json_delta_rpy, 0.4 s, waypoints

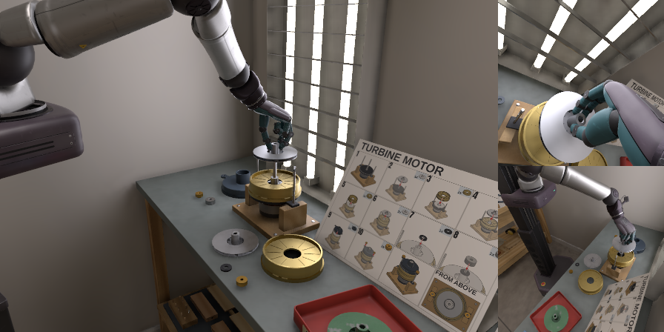R 647 -165 234, 1 -2 -100, 84 -55 2, 14, tips 15 31 124, 24 60 125, 6 60 126, -10 43 56, -22 42 51. Base. Camera -192 -754 572, 72 59 -37, 63 -78 -1

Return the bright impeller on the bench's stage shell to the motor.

{"arm": {"position": {"x": -0.6, "y": 0.6, "z": -63.4}, "rotation": {"roll": 0.7, "pitch": 0.0, "yaw": -0.1}, "grip": 0.00, "thumb": {"thumb_x": 1.3, "thumb_y": 14.0, "thumb_z": -4.1}, "index": {"index_x": -1.0, "index_y": -4.4, "index_z": -1.0}, "middle": {"middle_x": 0.3, "middle_y": -8.0, "middle_z": -3.0}, "ring": {"ring_x": -0.1, "ring_y": -0.6, "ring_z": 0.2}, "little": {"little_x": 0.6, "little_y": -0.7, "little_z": 0.2}}, "base": {"forward": 0.1, "left": 0.0, "turn_left": 0.0}}
